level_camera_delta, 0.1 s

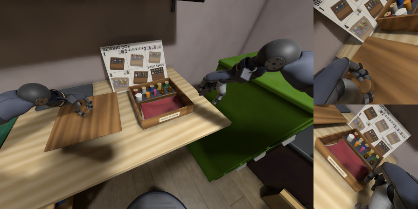R 207 300 341, 0 100 0, -61 0 79, 32, tips 15 15 124, 15 79 125, 7 44 74, -10 40 66, -21 39 59. L -354 421 369, 0 100 0, -13 0 -99, 23, tips 15 -29 124, 23 -68 125, 6 -68 124, -10 -43 56, -22 -42 51. Base. Head 0 45. Camera 1303, 0 71 71, 100 0 0

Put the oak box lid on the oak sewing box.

R501500499500500500501t500500500i500500500m500500500r500500500l500500500 L509475501500500500485t502474491i499514496m499511495r500500500l500500500 B500500500 E501500
